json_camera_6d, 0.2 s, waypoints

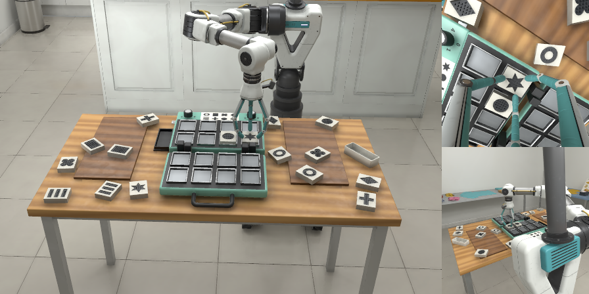R 104 -50 1771, 0 85 53, -4 53 -85, 52, tips 0 -33 200, 28 16 199, -28 16 200. Base. Camera 976, 0 -85 -53
{"arm": {"position": [0.104, -0.050, 1.771], "rotation": [0.999, 0.020, -0.035, -0.040, 0.526, -0.850], "gripper": 0.052, "thumb": [0.000, -0.033, 0.200], "index": [0.028, 0.016, 0.199], "middle": [-0.028, 0.016, 0.200]}, "base": [0.000, 0.000, 0.000]}

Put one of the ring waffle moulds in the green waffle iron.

{"arm": {"position": [0.108, -0.061, 1.760], "rotation": [0.999, 0.016, -0.037, -0.040, 0.512, -0.858], "gripper": 0.055, "thumb": [0.000, -0.035, 0.200], "index": [0.031, 0.018, 0.199], "middle": [-0.031, 0.017, 0.200]}, "base": [0.000, 0.000, 0.000]}
